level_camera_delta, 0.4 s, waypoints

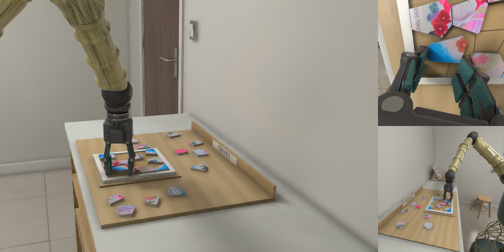R -200 494 1182, 0 100 0, 100 0 4, 51. Camera 1342, 0 29 96, 100 -2 0

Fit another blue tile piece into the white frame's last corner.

R495495479499495500496
